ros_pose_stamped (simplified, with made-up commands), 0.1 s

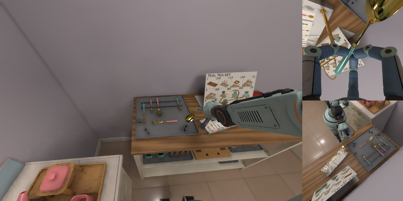R 441 -132 215, 70 -18 -70, 70 38 60, 7, tips 0 -16 133, 9 6 130, -5 5 132. Base. Head -3 44. Camera 54 205 673, 72 -4 -69, -6 -100 0
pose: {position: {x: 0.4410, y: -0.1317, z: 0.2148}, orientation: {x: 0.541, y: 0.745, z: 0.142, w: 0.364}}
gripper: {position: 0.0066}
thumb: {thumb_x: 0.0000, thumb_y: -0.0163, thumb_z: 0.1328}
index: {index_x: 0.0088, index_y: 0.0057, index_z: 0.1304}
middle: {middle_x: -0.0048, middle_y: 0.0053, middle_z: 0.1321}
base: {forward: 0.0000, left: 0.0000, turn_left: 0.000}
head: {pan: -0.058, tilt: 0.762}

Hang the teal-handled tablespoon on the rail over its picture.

pose: {position: {x: 0.4289, y: -0.1612, z: 0.2236}, orientation: {x: 0.612, y: 0.665, z: 0.198, w: 0.379}}
gripper: {position: 0.0000}
thumb: {thumb_x: 0.0000, thumb_y: -0.0093, thumb_z: 0.1279}
index: {index_x: 0.0077, index_y: 0.0028, index_z: 0.1286}
middle: {middle_x: -0.0018, middle_y: -0.0016, middle_z: 0.1273}
